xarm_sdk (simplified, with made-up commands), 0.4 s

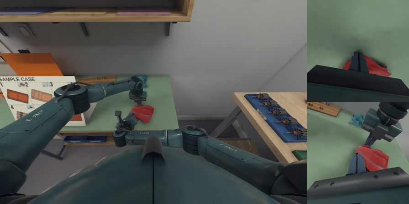R 478 141 49, 90 0 -44, 23 -85 47, 2. L 597 99 17, 13 1 -99, -14 -99 -3, 4. Base. Head 0 48. Camera 108 0 577, 67 0 -74, 0 -100 0
right.set_servo_cartesian([478.4, 141.3, 49.0, 133.0, -49.7, 54.8])
right.set_gripper_position(15)
left.set_servo_cartesian([597.4, 99.4, 17.1, -178.4, -7.5, -8.3])
left.set_gripper_position(30)
base.move(0.0, 0.0, 0.0)
head.move(0.0, 47.9)

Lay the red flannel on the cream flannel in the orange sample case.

right.set_servo_cartesian([476.8, 139.4, 51.1, 133.6, -50.3, 53.8])
right.set_gripper_position(0)
left.set_servo_cartesian([598.5, 100.1, 22.2, -178.7, -7.6, -8.1])
left.set_gripper_position(38)
base.move(-0.1, 0.0, 0.0)
head.move(0.1, 48.0)
